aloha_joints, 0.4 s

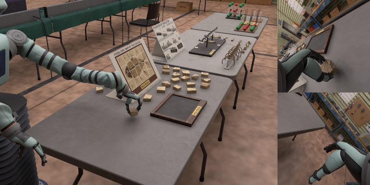R joints 19 26 9 133 68 -130 65, 451 -300 106, 0 0 -100, 100 -9 0, 81, tips 13 -10 103, 18 89 104, 3 90 105. L joints 65 22 -24 55 36 -94 87, 710 225 50, 0 0 -100, -83 -56 0, 37, tips 13 -14 105, 18 -64 105, 3 -64 105. Torso joints 182. Base. Camera 968 -1031 771, -16 88 -44, 98 19 2
[1.140, 0.390, -0.426, 0.966, 0.629, -1.637, 1.515, 0.45, 0.013, -0.014, 0.105, 0.018, -0.064, 0.105, 0.003, -0.064, 0.105, 0.339, 0.449, 0.156, 2.320, 1.186, -2.274, 1.143, 1.00, 0.013, -0.010, 0.103, 0.018, 0.089, 0.104, 0.003, 0.090, 0.105, 0.182, 0.000, 0.000, 0.000]

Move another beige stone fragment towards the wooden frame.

[1.136, 0.382, -0.446, 0.926, 0.609, -1.575, 1.495, 0.27, 0.014, -0.032, 0.101, 0.018, -0.053, 0.103, 0.004, -0.057, 0.104, 0.339, 0.449, 0.156, 2.320, 1.186, -2.274, 1.143, 1.00, 0.013, -0.010, 0.103, 0.018, 0.089, 0.104, 0.003, 0.090, 0.105, 0.182, 0.000, 0.000, 0.000]
